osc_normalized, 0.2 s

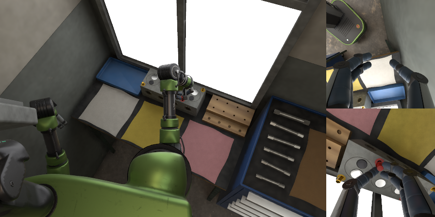R 579 -317 141, 2 6 -100, -9 99 6, 4, tips 0 -13 145, 12 12 147, -12 6 146. L 468 269 214, 0 0 -100, 76 64 0, 40, tips 0 29 146, 12 -28 147, -12 -28 147. Base. Camera -28 -263 1247, 44 4 -90, -6 -100 -7

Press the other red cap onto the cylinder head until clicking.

[0.007, 0.002, -0.004, 0.000, 0.000, 0.000, 1.00, 0.000, 0.000, 0.000, 0.000, 0.000, 0.000, 0.000, 0.000, 0.000, 0.000, 0.000, 0.000, 0.000, 0.000, 0.000, 0.37, 0.000, 0.000, 0.000, 0.000, 0.000, 0.000, 0.000, 0.000, 0.000, 0.000, 0.000, 0.000]
